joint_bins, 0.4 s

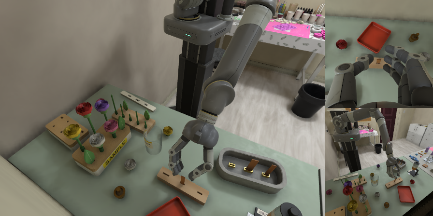R joints -78 69 -44 93 110 6 35, 634 455 126, 66 13 -74, 21 -98 1, 27, tips 0 -26 176, 30 24 178, 0 24 178, -30 24 178. Torso joints 936. Camera 885 583 683, -52 -48 -70, -68 74 0

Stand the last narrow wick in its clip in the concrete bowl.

162 122 180 111 129 74 126 31 128 130 128 128 126 128 128 126 128 128 126 128 128
